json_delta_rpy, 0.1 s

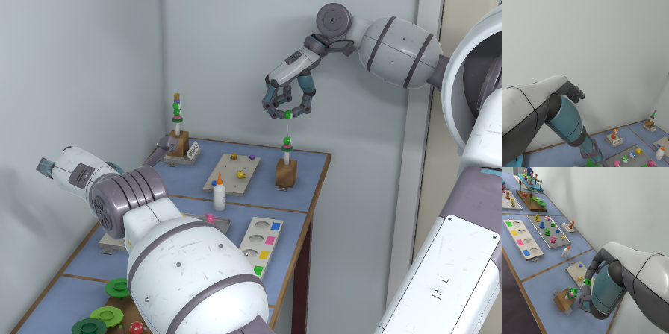R 608 -476 972, -1 3 -100, 77 64 1, 6, tips 25 38 133, 27 74 135, 9 56 78. L 635 252 1129, 27 -72 -63, -95 -10 -29, 119, tips 21 13 152, 30 -130 154, 6 -130 154. Base. Camera -76 1231 1762, 37 -81 -45, -91 -42 2

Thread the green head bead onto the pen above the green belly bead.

{"right": {"position": {"x": -0.6, "y": 0.3, "z": -1.6}, "rotation": {"roll": 0.6, "pitch": 0.4, "yaw": 0.0}, "grip": 0.00}}
